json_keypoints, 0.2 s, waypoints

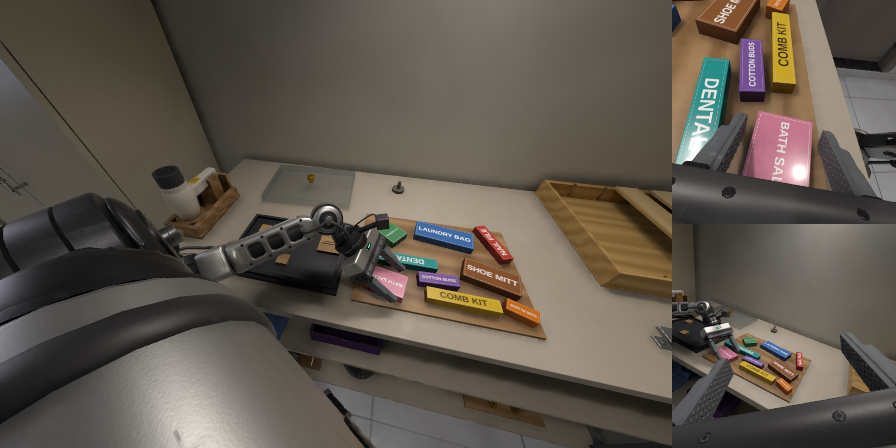R 283 -287 330, 60 80 -7, 74 -52 43, 110. L 389 138 37, 25 -75 -61, -95 -31 0, 73. Base. Head 42 44. Camera 101 55 474, 54 48 -69, 67 -74 0
{"right": {"points": [210.8, -382.4, 338.4, 234.9, -253.0, 302.2, 331.0, -320.8, 357.7]}, "left": {"points": [359.1, 228.1, 110.5, 344.5, 123.4, 37.1, 432.8, 152.4, 37.1]}, "base": [0.0, 0.0, 0.000], "head": [0.732, 0.767]}

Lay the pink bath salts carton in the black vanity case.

{"left": {"points": [359.8, 228.6, 111.0, 352.5, 126.7, 37.4, 424.9, 149.8, 37.5]}, "base": [-0.1, 0.0, 0.000], "head": [0.730, 0.767]}
